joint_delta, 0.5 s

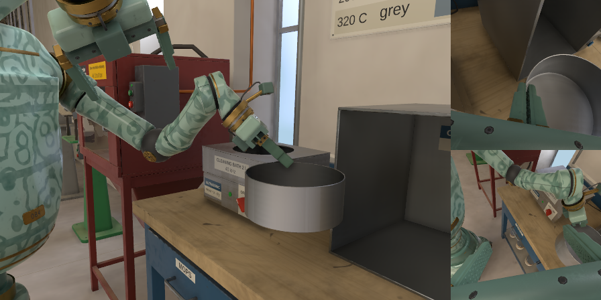R joints 73 41 -35 111 -100 104 -86, 418 -102 375, -5 79 -61, 86 35 38, 110. L joints 56 11 -37 93 43 -108 -104, 650 125 208, 74 4 -67, 7 -100 2, 2. Torso joints 363. Camera 637 -576 358, -16 97 -18, 99 16 0

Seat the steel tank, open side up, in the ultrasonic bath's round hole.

R500500500501500500501500 L475502652685650198596498
